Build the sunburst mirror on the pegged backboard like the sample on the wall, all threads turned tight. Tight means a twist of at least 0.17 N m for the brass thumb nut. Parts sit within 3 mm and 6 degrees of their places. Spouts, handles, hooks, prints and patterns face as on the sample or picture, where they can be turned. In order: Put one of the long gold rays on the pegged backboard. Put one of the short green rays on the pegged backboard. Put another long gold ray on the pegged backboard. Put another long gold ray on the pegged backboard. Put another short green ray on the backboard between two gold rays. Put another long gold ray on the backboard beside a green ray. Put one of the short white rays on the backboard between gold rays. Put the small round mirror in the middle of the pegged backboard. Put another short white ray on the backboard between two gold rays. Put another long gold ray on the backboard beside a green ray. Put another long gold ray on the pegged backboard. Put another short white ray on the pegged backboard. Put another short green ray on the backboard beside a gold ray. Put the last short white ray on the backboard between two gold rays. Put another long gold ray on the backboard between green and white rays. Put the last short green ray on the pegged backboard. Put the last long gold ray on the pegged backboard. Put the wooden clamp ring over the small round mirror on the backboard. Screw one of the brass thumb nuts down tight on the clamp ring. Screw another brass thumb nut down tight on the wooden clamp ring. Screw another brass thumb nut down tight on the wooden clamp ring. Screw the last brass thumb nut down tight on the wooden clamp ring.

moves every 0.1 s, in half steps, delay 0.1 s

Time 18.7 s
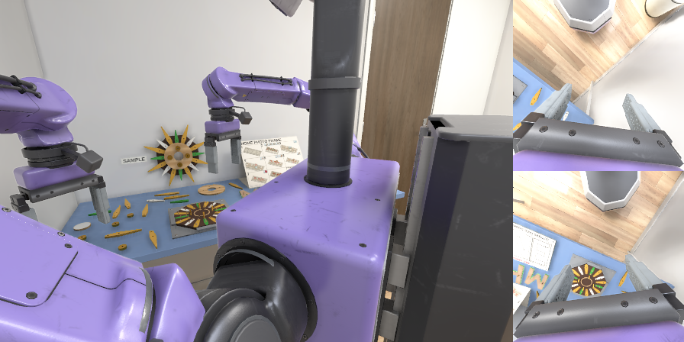C517 R478548417500600500449500414094e554504449 L417558346500600500449500414094e443499267

hold
R500494500 L500494500
R500480500e500482500 L500480500e500482500
R500462500e500464500 L500462500e500464500
R500444500e500446498 L500444500e502446500
R500434500e501440496 L500436498e504440501
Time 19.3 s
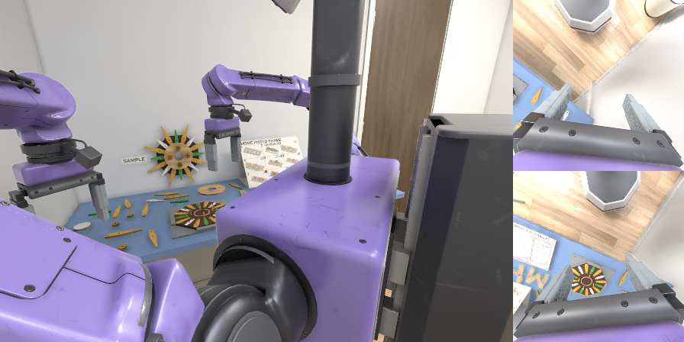C517 R478544417500600500449500414094e554500448 L417554346500600500449500414094e443494267

R500438500e501442496 L500438500e502442500
R500444500e500446500 L500444500e500446500
R500460500e499452504 L500458500e494450499
L500476500
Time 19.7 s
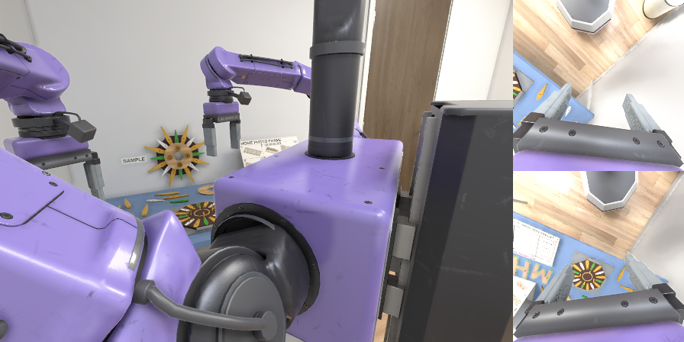C517 R478533416500600500449500414094e554491448 L417543346500600500449500414094e443485267

hold
hold
hold
hold
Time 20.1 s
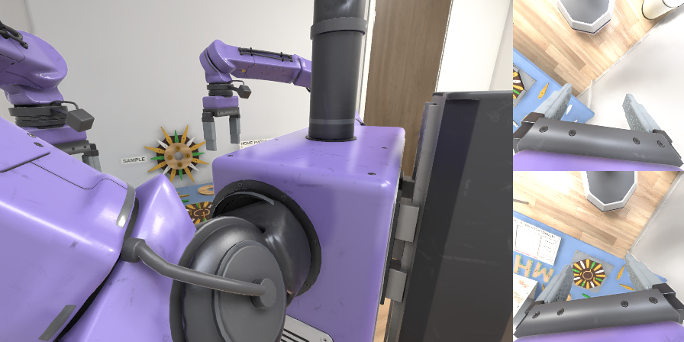C517 R478532417500600500449500414094e554489449 L417542346500600500449500414094e443483267

hold
B500500498
B500500492
B500500483
B500500474
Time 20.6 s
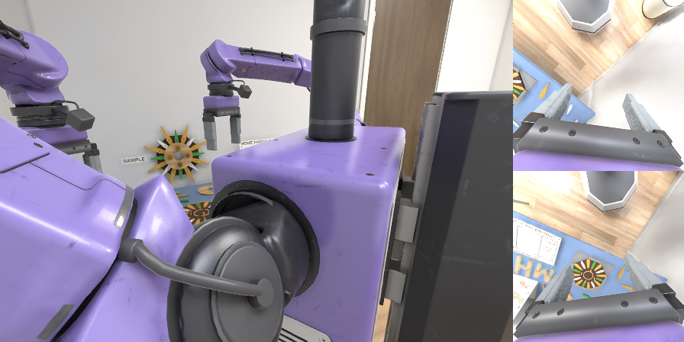C517 R479532418500600500447500415094e557489448 L418542348500600500447500415094e441483268

R504500501 L502500502 B500500466
B500500459
L502500502 B500500451
B500500444
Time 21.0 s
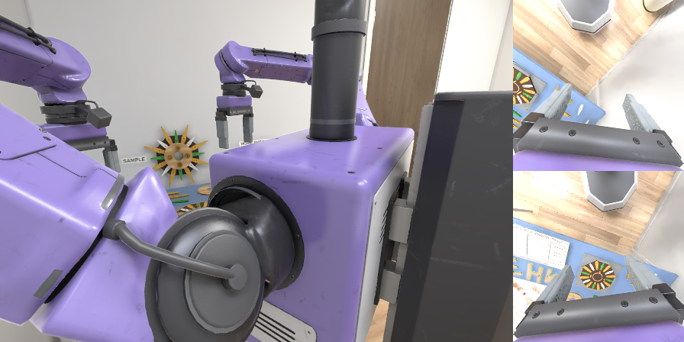C517 R491532424500600500437500422094e569489446 L421542364500600500437500423094e435483279

B500500438
B500500432
B500500427
R502498500 B500500422
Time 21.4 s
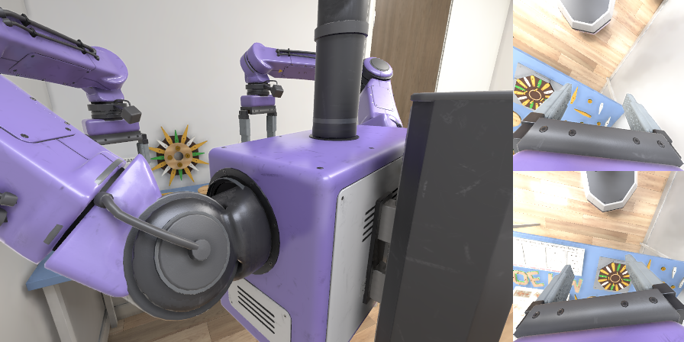C517 R510532432500600500423500436094e590489438 L430542386500600500423500436094e428483299

B500500418
L502498500 B500500414
R502500500 B500500411
B500500409
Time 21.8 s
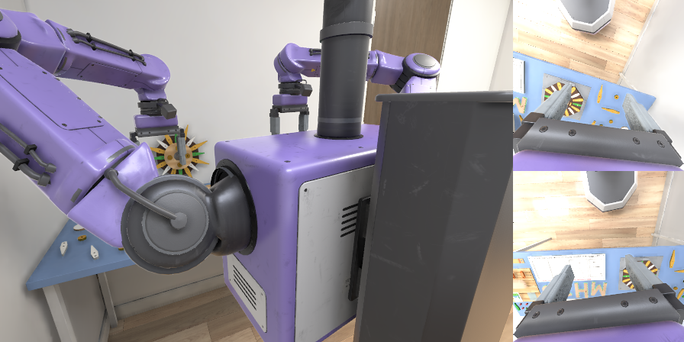C517 R532532435500600500412500453094e614489423 L444542407500600500412500453094e424483325

L502500500 B500500408
B500500408
L500500500 B500500408
B500500409
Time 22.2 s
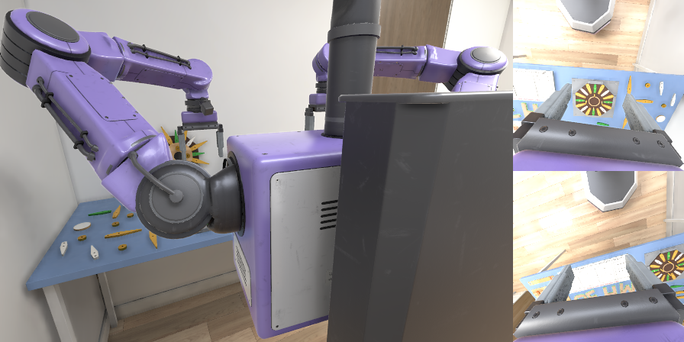C517 R559532434500600500403500476094e635489401 L466542428500600500403500477094e427483354

B500500411
B500500414
B500500418
B500500422
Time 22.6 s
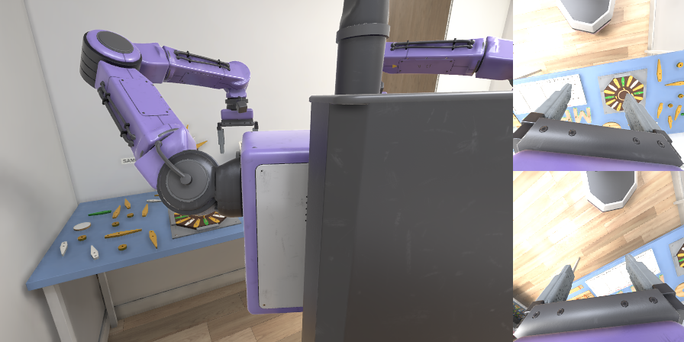C517 R583532426500600500400500500094e649489376 L492542442500600500400500500094e436483380

B500500427
B500500432
B500500438
L498500500 B500500444
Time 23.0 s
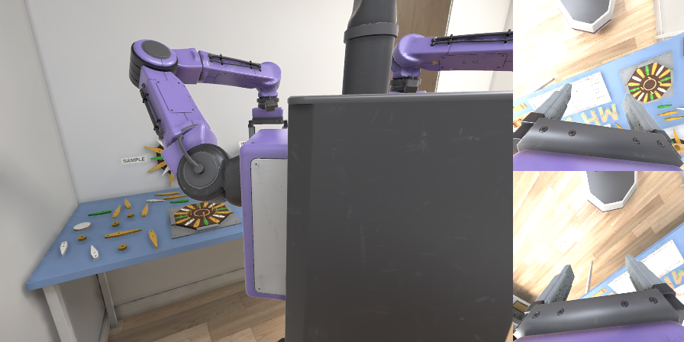C517 R600532415500600500402500519094e656489354 L514542449500600500402500520094e447483399

B500500451
R498500502 B500500459
L498500500 B500500467
B500500475
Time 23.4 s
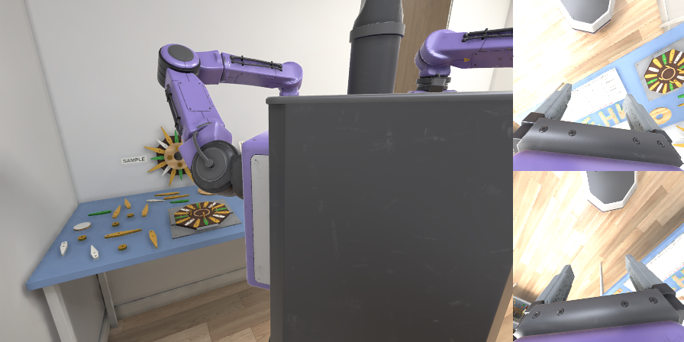C517 R610532407500600500405500531094e658489339 L529542451500600500405500531094e456483409

B500500483
R498498502 L496500499 B500500491
B502500501
B508500511
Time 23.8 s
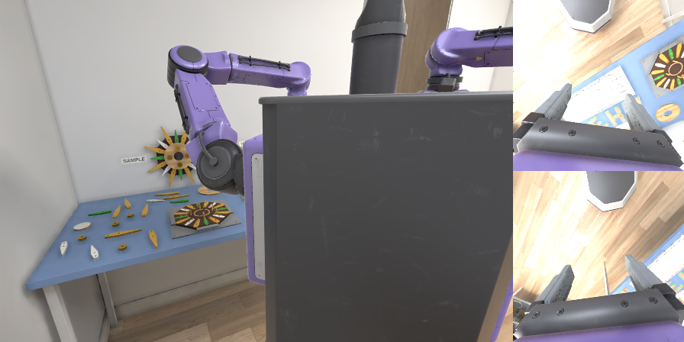C517 R612532405500600500406500534094e658489336 L532542451500600500406500534094e458483411

B516500522
B524501532
R501504506 B531501542
L499502504 B538502551
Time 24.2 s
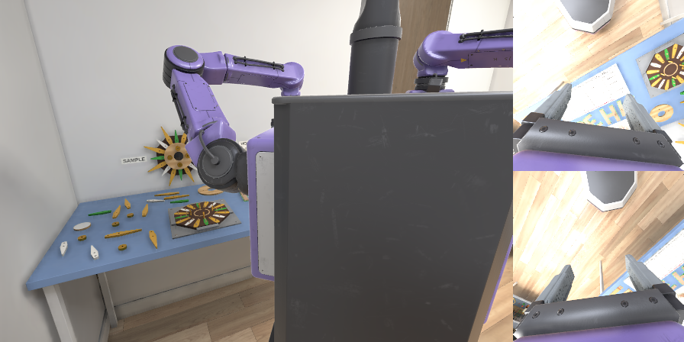C517 R609532419500600500404500526094e660489353 L525542458500600500404500527094e455483413

B544502558
R497500503 L498500502 B550503567
R497500503 B555504573
B560504579
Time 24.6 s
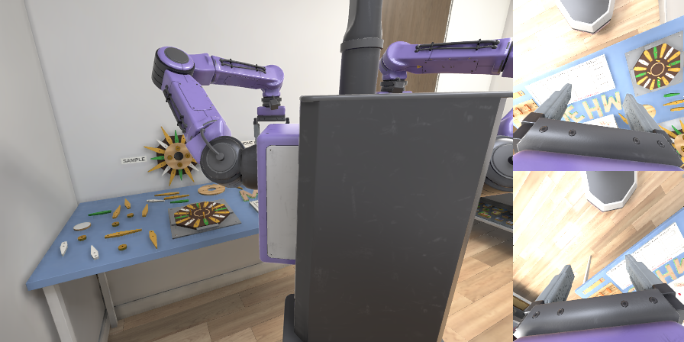C517 R597532448500600501400500509094e658489393 L507542472500600500400500509094e446483415

L495502503 B563505582
B565505585
B566506589
B567506587
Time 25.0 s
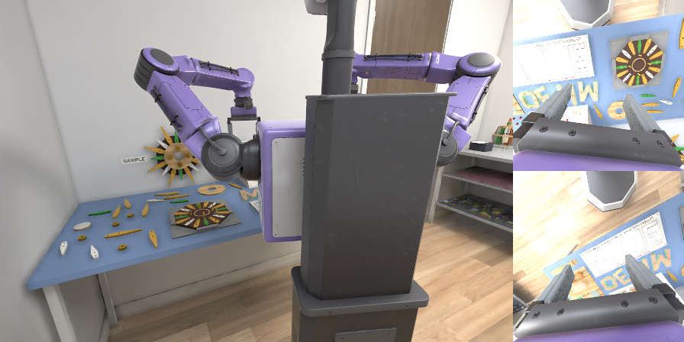C517 R573532484500600500401500485094e646489444 L480542486500600500401500486094e434483416

B566506587
B565505584
B562505582
L501498496 B559505578
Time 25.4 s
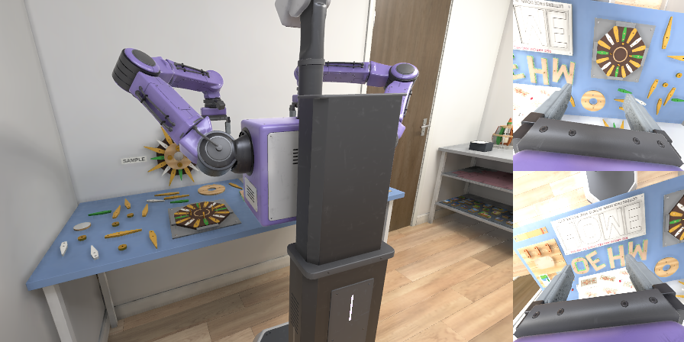C517 R537532516500600500409500460094e622489492 L447542493500600500408500460094e423483414

B555504573
B550504564
B545503557
B538503550
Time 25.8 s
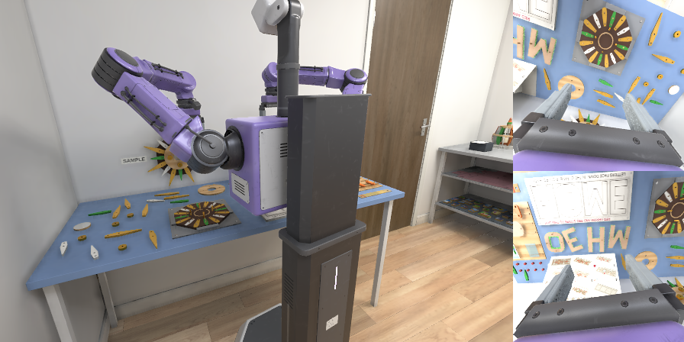C517 R511532530500600500416500445094e594489525 L426542493500600500416500445094e414483410

L502498498 B531502539
B523502530
B516501519
L504498499 B508501510
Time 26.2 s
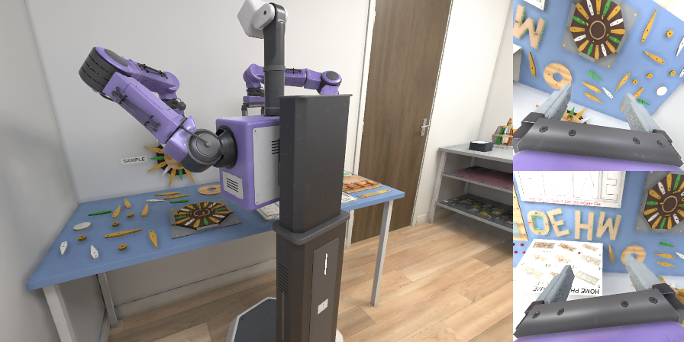C517 R495532536500600500422500438094e579489539 L414542492500600500422500438094e410483408

R506498499 L504498501
hold
hold
hold
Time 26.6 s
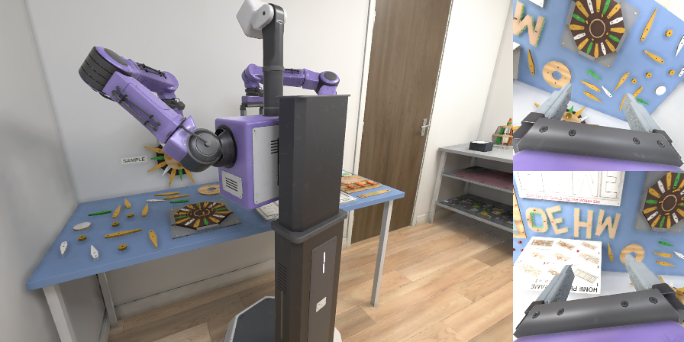C517 R496532537500600500422500438094e579489539 L414542492500600500422500438094e410483409

hold
hold
hold
hold
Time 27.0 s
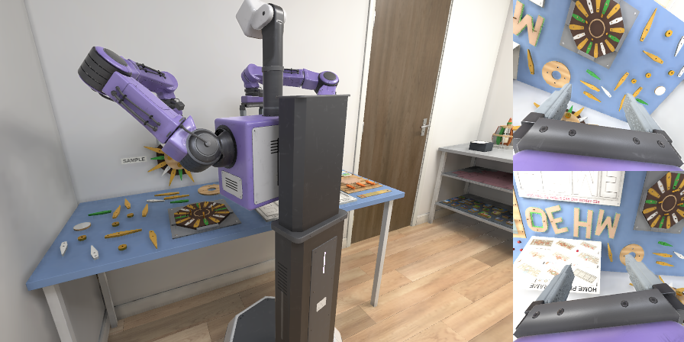C517 R495532537500600500422500437094e578489540 L414542492500600500422500438094e410483408

hold
hold
R513506507 L490514498500502500500 B500500500
R531514517500502500500 L481530496500506500500
R557526536 L463560493500512500500
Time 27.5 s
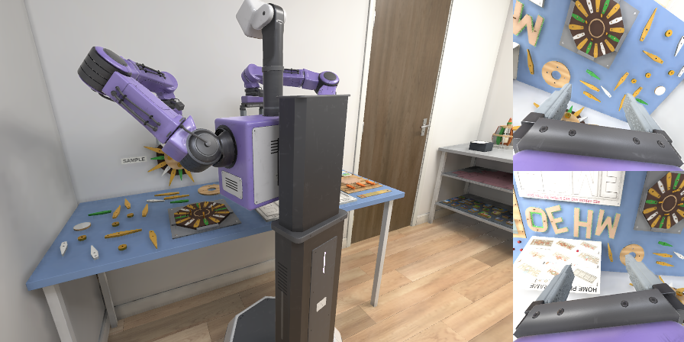C517 R497533537500600500422500437094e580490540 L413544492500600500421500438094e409484408

R581536551500504500500 L447584490500516500460
R599546562500504500500e590582508 L433606489500520500460e453560491
R610550566500506500500e596598504 L427616485500520500460e451568491
R613552569500506498500e592614501 L425618485500522500479e452570493
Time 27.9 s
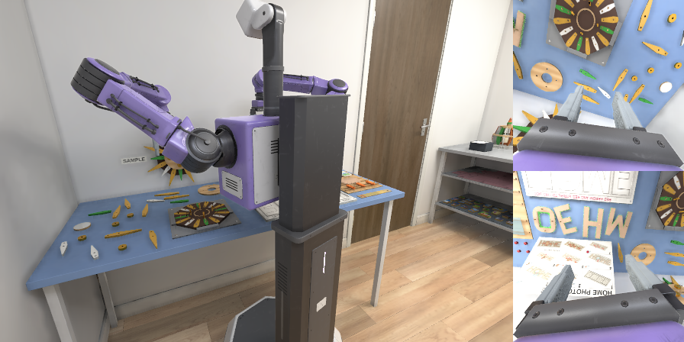C517 R511539546499600500421499439094e593501541 L403559490500600500416500446039e402492407

R615552570500506498500e583622495 L424618484500522500500e460568495
R615552570500506498500 L423618486502522500500e464568498
R615554572500506498460 L423620486502522500500e469564499
R615554572500506498460 L427620485502522502500e472562504
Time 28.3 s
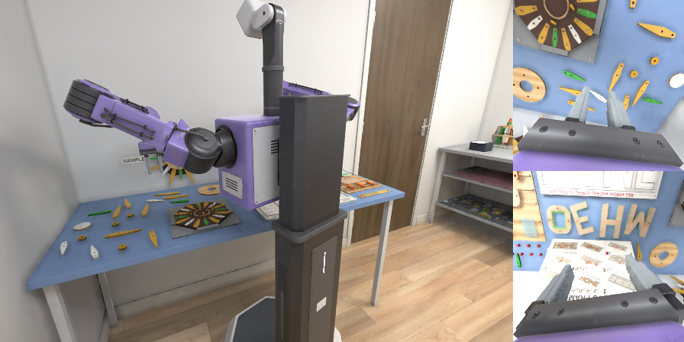C517 R529548558499600500419499442079e607521539 L391578488501600500410501457033e396503407

R615554572500506498460 L435618487500522502500e477556509
R615552572500506498473e542598458 L451614491500520502500e480554514
R615554572500506498500e537578453 L468606495500518500500
R617554572500506498500e534556450 L484586498
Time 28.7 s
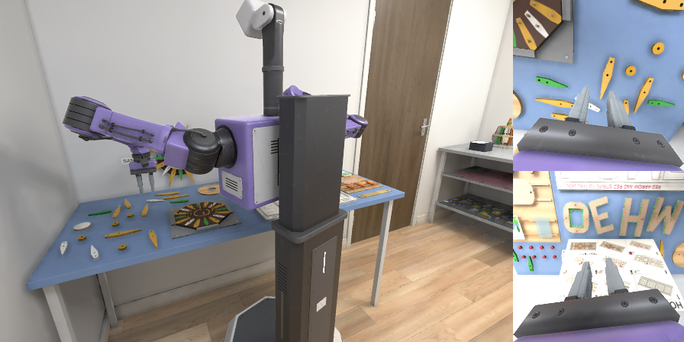C517 R547556569499600500417499444027e614539533 L382597486501600499405500468033e393512409

R617552570500506498500e532542450 L492564498502506500500
R617552570500506498500e530530451 L498538500
R617552570500506498500e524520458 L500520500
R619552572500506498500e518516467 L500508500
